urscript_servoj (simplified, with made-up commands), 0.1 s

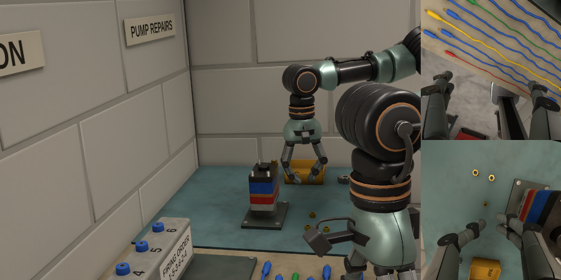R joints -5 32 94 31 -88 14, 392 -412 101, 0 0 -100, 98 -21 0, 16, tips 0 -17 146, 12 16 147, -12 16 147. L joints 24 0 77 0 -101 90, 545 237 163, 0 0 -100, 0 -100 0, 126, tips 0 75 145, 12 -74 147, -12 -74 147. Torso joints 897. Base. Camera 789 687 521, -15 -95 -26, -98 18 -8
right: servoj([-0.0924, 0.5548, 1.6405, 0.5487, -1.5363, 0.2461])
right: rq_move(223)
right: set_thumb([0.000, -0.017, 0.146])
right: set_index([0.012, 0.016, 0.147])
right: set_middle([-0.012, 0.016, 0.147])
left: servoj([0.4191, -0.0010, 1.3476, -0.0024, -1.7664, 1.5708])
left: rq_move(0)
left: set_thumb([0.000, 0.075, 0.145])
left: set_index([0.012, -0.074, 0.147])
left: set_middle([-0.012, -0.074, 0.147])
set_torso([0.897])
set_base([0.000, 0.000, 0.0000])

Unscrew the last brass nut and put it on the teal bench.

right: servoj([-0.0759, 0.5970, 1.6682, 0.5931, -1.5776, 0.7545])
set_base([0.000, 0.000, -0.0001])
